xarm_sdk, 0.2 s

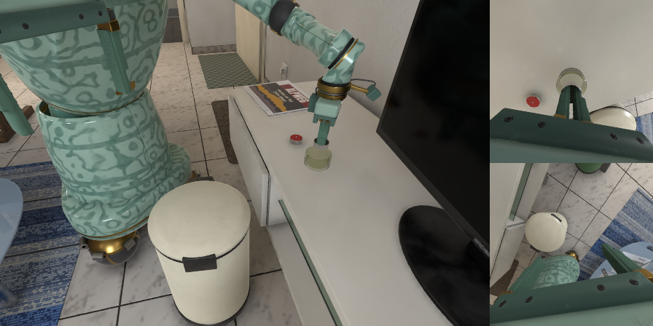R 474 -261 730, 0 1 -100, 0 -100 -1, 110. L 652 173 495, -1 -1 -100, 14 -99 1, 8. Camera 788 -399 855, -43 67 -61, 85 53 -1
right.set_servo_cartesian([473.9, -260.7, 730.2, -179.5, 0.2, -0.1])
right.set_gripper_position(850)
left.set_servo_cartesian([651.8, 173.4, 494.8, 179.6, 0.8, 8.2])
left.set_gripper_position(59)

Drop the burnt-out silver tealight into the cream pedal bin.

left.set_servo_cartesian([645.2, 170.9, 495.4, 179.4, 1.7, 9.0])
left.set_gripper_position(155)
